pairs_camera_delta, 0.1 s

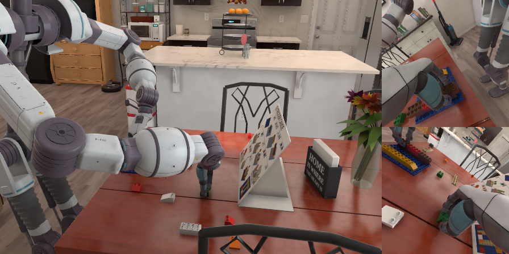R 53 231 1203, -1 93 36, 16 -36 92, 26, tips 21 34 153, 34 81 155, 9 81 155. L -241 106 1453, -2 92 39, 15 -38 91, 25, tips 20 -34 153, 33 -79 154, 8 -80 154. Base. Camera 1452, 1 -93 -36

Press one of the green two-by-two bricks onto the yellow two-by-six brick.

R: position x=+1 y=+0 z=+0 grip=-16 thumb thumb_x=+4 thumb_y=+36 thumb_z=-14 index index_x=-3 index_y=-18 index_z=-6 middle middle_x=-1 middle_y=-15 middle_z=-7 | L: position x=-2 y=+10 z=+5 rotation rx=-1.6 ry=-0.1 rz=+0.2 grip=-15 thumb thumb_x=+4 thumb_y=-35 thumb_z=-12 index index_x=-2 index_y=+18 index_z=-6 middle middle_x=+0 middle_y=+16 middle_z=-7 | base forward=+0 left=+0 turn_left=+0.0
